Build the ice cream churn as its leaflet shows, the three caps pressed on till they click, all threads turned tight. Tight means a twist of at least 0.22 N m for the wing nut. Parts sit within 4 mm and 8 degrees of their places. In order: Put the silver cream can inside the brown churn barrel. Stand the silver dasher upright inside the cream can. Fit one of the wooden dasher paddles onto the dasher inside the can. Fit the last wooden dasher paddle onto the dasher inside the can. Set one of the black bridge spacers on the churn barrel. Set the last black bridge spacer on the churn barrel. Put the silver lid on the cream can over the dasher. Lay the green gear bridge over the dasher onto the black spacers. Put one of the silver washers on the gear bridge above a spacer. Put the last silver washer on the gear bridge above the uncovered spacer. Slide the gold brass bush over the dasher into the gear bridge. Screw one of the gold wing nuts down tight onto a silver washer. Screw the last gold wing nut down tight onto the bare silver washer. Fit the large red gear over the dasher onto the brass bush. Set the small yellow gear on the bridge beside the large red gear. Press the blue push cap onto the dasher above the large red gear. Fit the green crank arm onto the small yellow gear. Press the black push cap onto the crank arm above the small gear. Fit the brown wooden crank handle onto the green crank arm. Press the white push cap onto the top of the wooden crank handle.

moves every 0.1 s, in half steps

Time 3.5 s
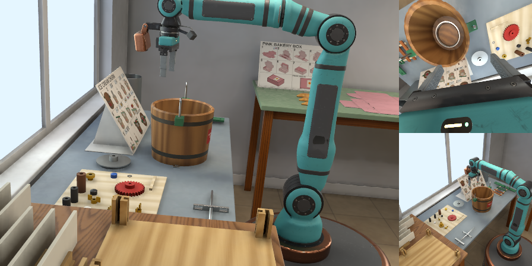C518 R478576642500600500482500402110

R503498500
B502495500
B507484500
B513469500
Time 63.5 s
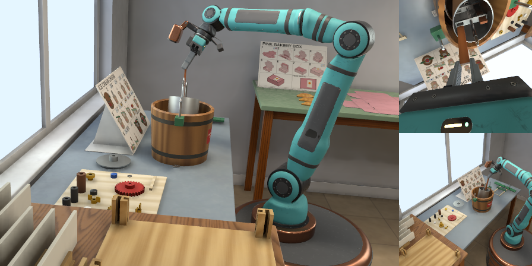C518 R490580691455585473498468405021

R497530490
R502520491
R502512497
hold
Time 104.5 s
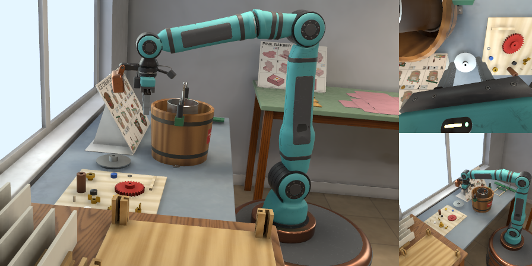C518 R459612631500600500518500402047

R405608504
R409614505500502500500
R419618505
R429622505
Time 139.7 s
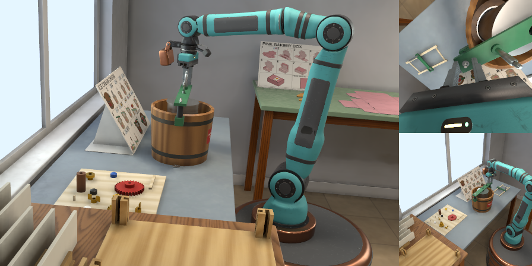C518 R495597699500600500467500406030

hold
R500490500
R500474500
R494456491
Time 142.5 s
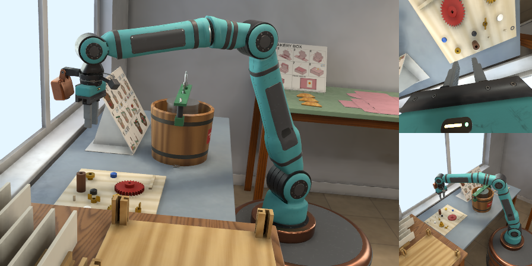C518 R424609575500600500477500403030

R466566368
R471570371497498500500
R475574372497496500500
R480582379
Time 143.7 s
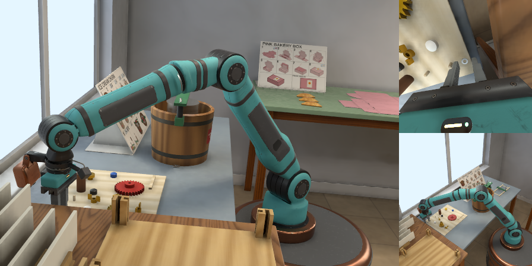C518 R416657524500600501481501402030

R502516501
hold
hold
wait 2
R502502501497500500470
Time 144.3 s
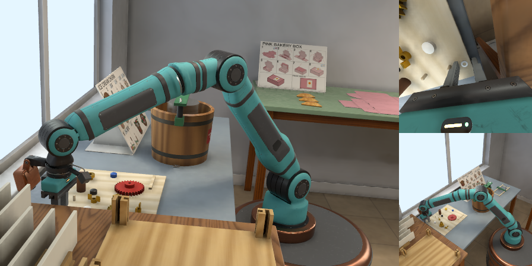C518 R416659524500600501481501402030

hold
hold
hold
R503492502
R503474502
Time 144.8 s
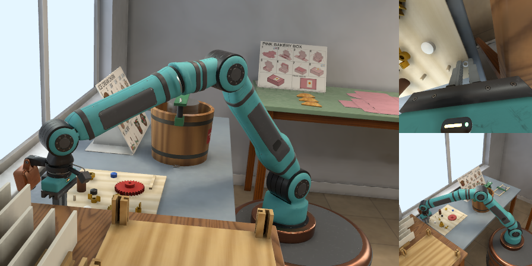C518 R416659524500600500481500402014

R507444510
R517410525
R533390547
R549384568
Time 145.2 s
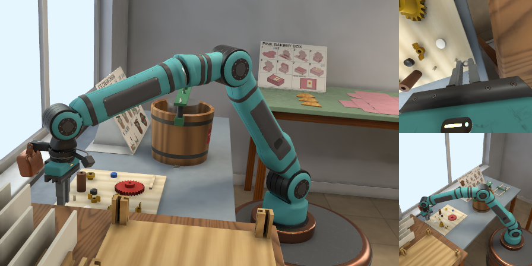C518 R418649527500600500481500402014

R565388588
R571398600
R576408606503498500500
R578416613
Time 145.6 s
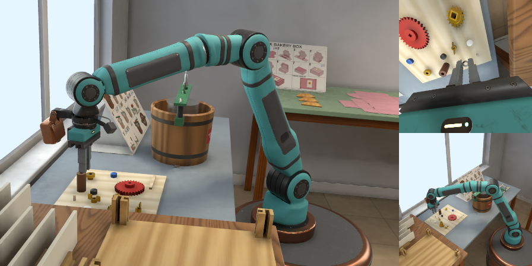C518 R430628545500600499482499402014

R580420614
R583424616
R584430619
R586434619500498500500
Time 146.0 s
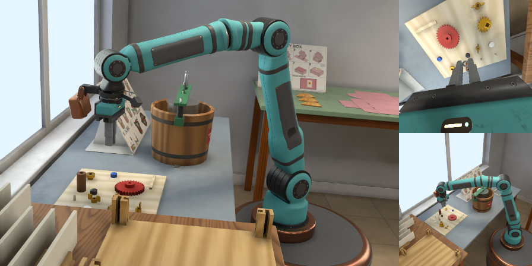C518 R445615565500600500482500402014

R585436620
R585438620
R586442623
R587444621501498498500
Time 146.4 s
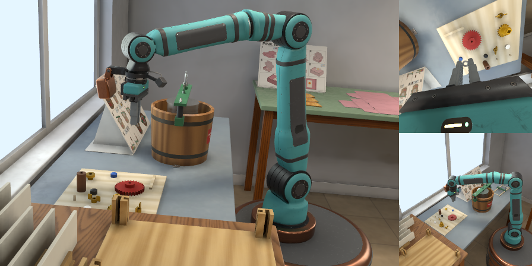C518 R460604587499600499483499401014

R588446623
R587448624
R587452624
R586454623
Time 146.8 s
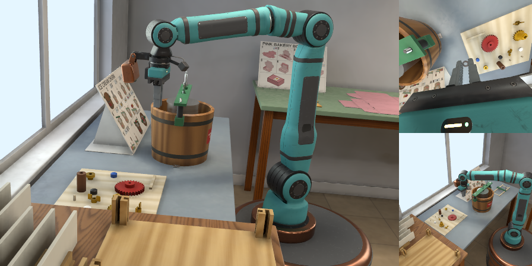C518 R475595609500600499484499401014

R580460611503498500500
R569468596
R551480572
R533494549
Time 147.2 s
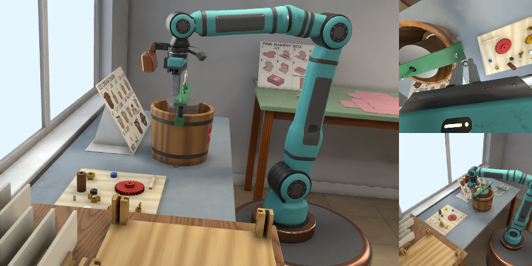C518 R488590626500600500485500401014

R518502526
R509504512
hold
hold
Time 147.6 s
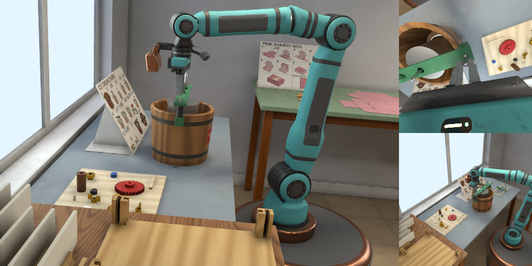C518 R490590630500600501485501401014

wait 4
R510506497
R515514496
R515520496500500503500
R508520499
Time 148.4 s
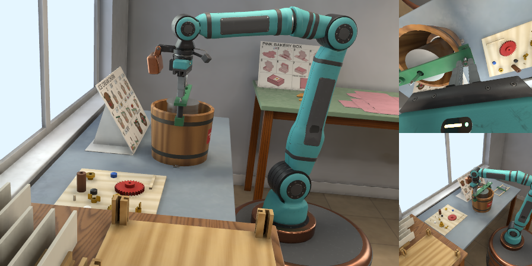C518 R491592629500600501485501401014

R504518501
R502516501
R502516501
R503514500
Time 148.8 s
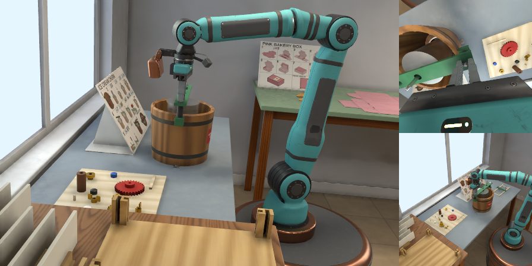C518 R491596629499600501485501401014

R503508500
hold
hold
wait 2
R502500501500500500530
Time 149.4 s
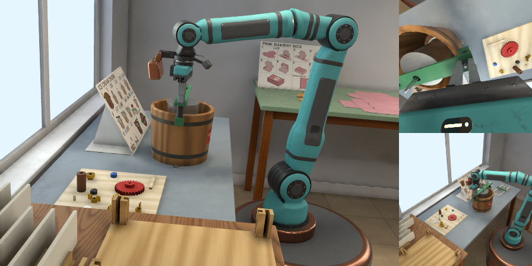C518 R492597629499600501485500401014

hold
hold
R501500498
R501490498
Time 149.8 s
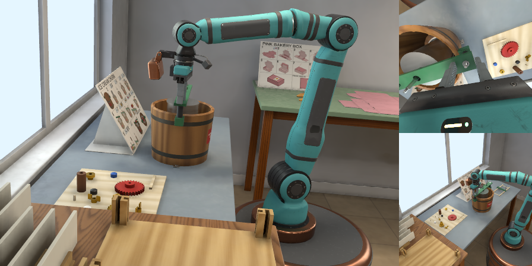C518 R492597629499600501485500401044

R503474500
R494462495
R480456487
R453470473500498500500
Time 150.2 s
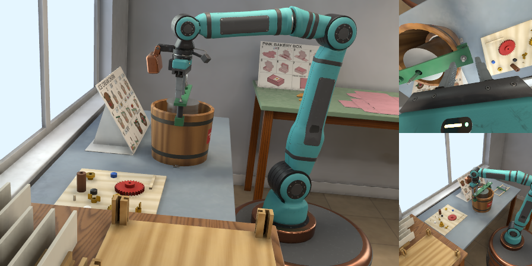C518 R490592629499600501485500401044

R422494457
R397522444500496500500
R383544436500496500500
R383558433498494499500
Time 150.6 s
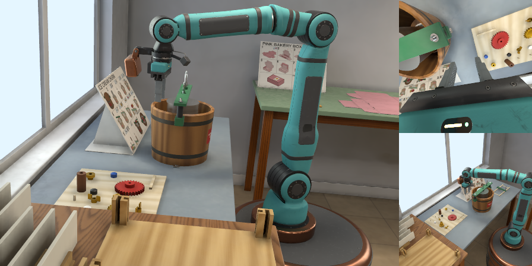C518 R471595618500600501487501401044

R384566434498494499500
R386574436499494502500
R388580437499494502500
R392586440499492502500
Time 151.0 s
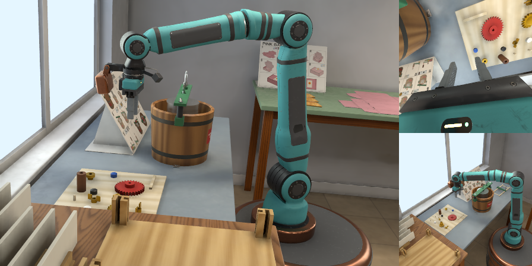C518 R450609606500600501491501400044

R396592443499492502500
R400598446499492502500
R408604449499494502500
R416612455499494502500
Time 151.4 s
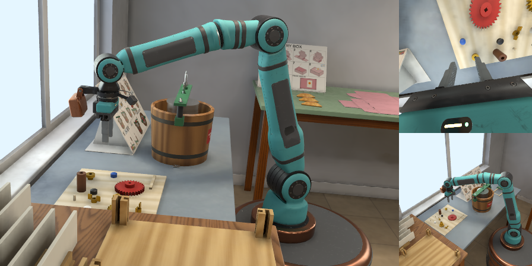C518 R432628596500600501496501400044

R427620461
R443618470499496502500
R463608480
R481586489499498502500
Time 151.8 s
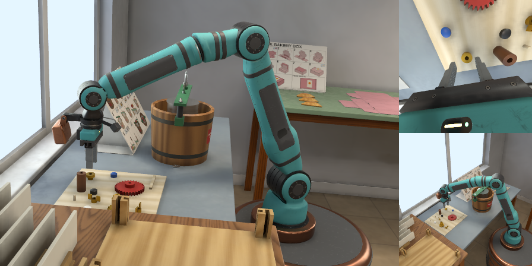C518 R422649591500600500498500400044

R494562495
R500538500
R502518501
hold
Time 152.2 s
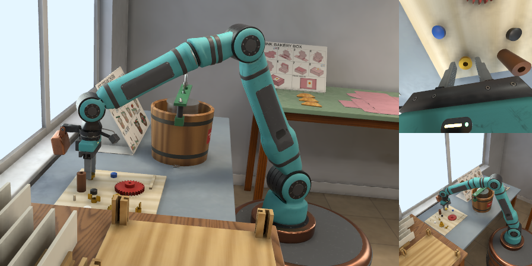C518 R422656590500600500498500400044

hold
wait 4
R502496504
hold
hold
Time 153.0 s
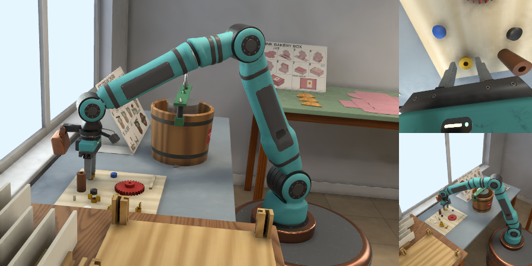C518 R421656591500600500498500400044

R502496501
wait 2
R502496501500498500460
R502496501500500500460
R502496501500500500465
hold
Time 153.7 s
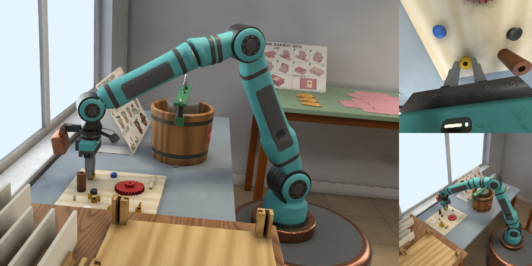C518 R421656591500600500498500400029

R502488501
R502474501
R510452510
R525428526
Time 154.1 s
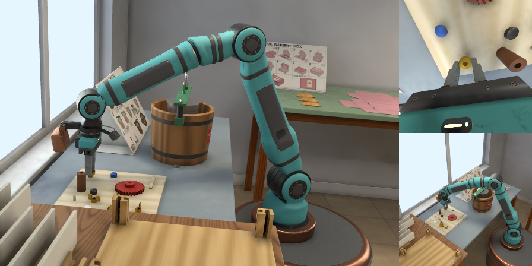C518 R421653591500600500498500400029

R544412548500502500500
R560402567500504500500
R572400578
R577402584500504500500
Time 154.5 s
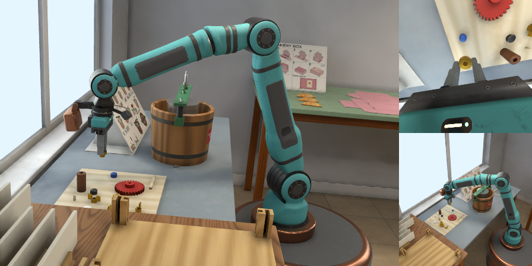C518 R431636601499600500497500400029

R580406587500506500500
R581408589501506498500
R581410589501506498500
R582412591501506498500
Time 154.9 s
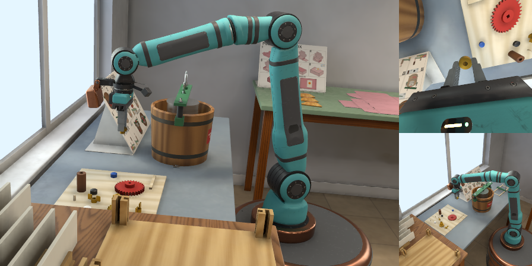C518 R445620617499600500493500400029

R584414592500506500500
R584414592500506500500
R585416593500506500500
R585418593501506498500
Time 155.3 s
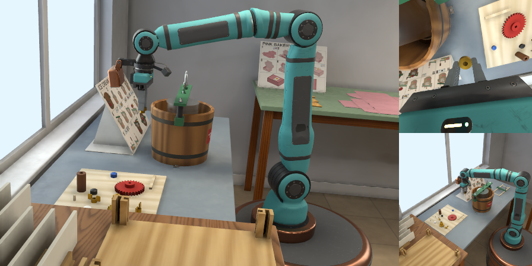C518 R460605633499600499490499401029

R587418594501506498500
R587420594503506500500
R585422593
R582424591501504498500
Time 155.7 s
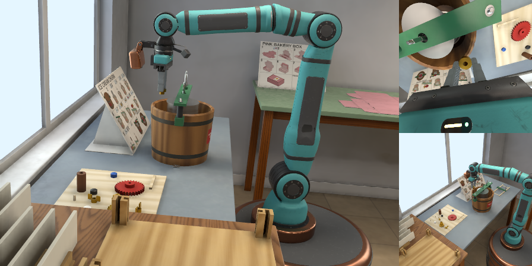C518 R473592648499600500486499401029

R575432583501504498500
R566444572
R550464554
R531484535
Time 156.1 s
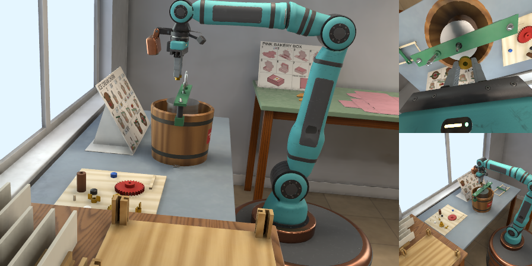C518 R487580663499600500484500401029

R517498517
R508500506500500500500
hold
R502498501
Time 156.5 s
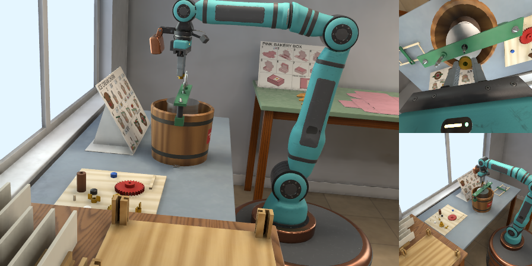C518 R489580665500600500484500401029

hold
hold
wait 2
R502498497
hold
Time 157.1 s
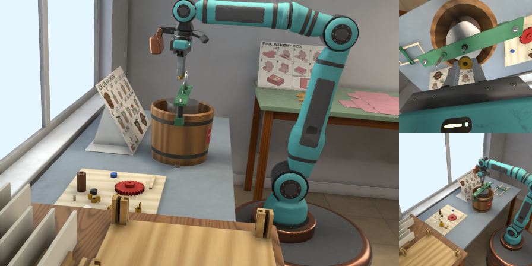C518 R489581665500600500484500401029

hold
R503498500
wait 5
R513498500
R521498498
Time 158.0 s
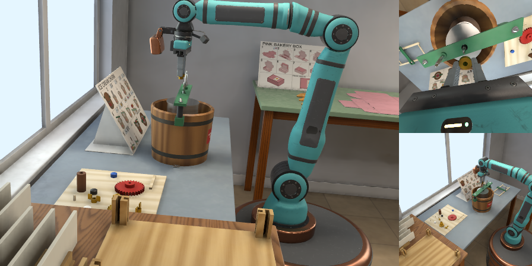C518 R489581665500600500484500401028

R525500496
R518504496
R511520498
R506536499
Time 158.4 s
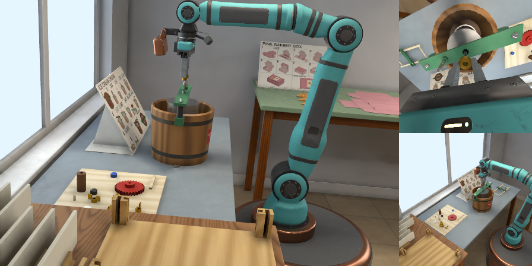C518 R492582665500600500484500401028

R503548500
R500552500
R503544500
R503530500
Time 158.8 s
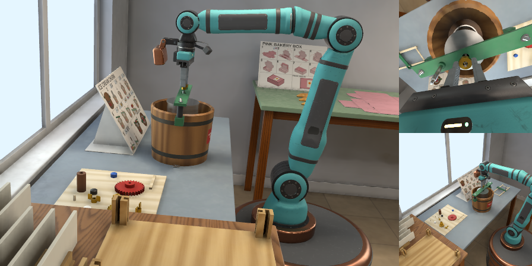C518 R492591665500600500484500401028

R504520498
R501516498
R501518498
R501518498
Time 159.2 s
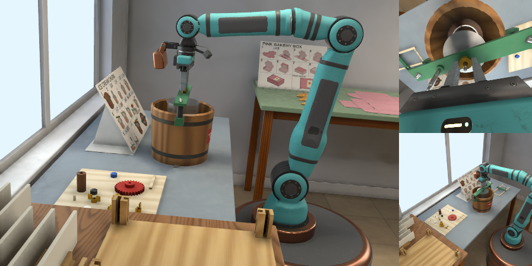C518 R492594665499600500484500401029

R501520498
R502518497
hold
hold
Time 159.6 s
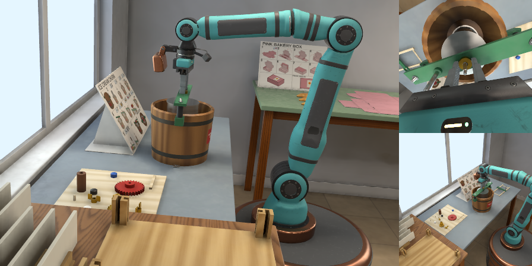C518 R492597664500600500484500401028

hold
hold
hold
hold
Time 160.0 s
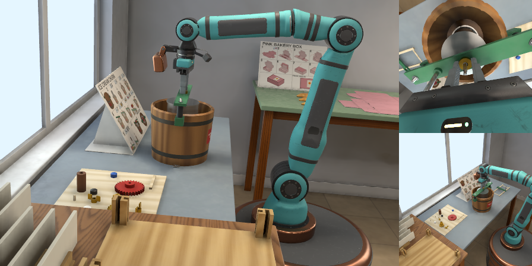C518 R492597664500600500484500401027

hold
hold
hold
hold
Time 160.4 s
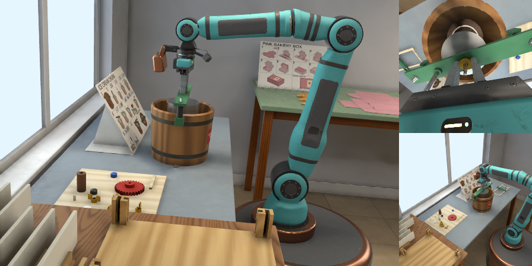C518 R492597664500600500484500401027

hold
R503498500500500500511
hold
hold
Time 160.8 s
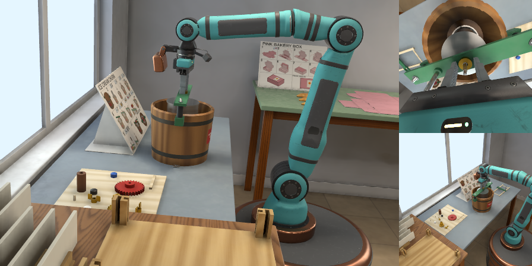C518 R493597664500600500484500401038

hold
R500494500
R500482500
R501464498
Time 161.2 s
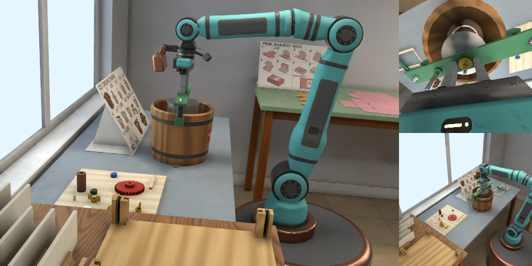C518 R492596664500600500484500401038

R503444500
R502430497
R493434482
R483450463
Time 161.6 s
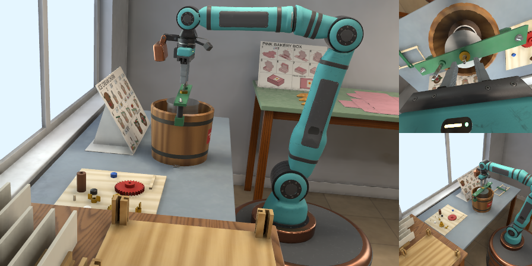C518 R492585663499600500484500401038

R466474432500498500500
R450490403
R440508383500496500500
R435518372500496500500
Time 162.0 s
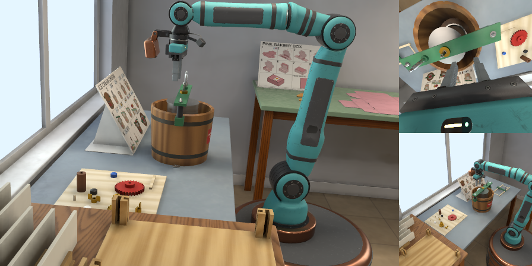C518 R484582648500600501486500401038

R436528371500494500500
R435532370498494499500
R435538372497494500500
R435544372497494500500
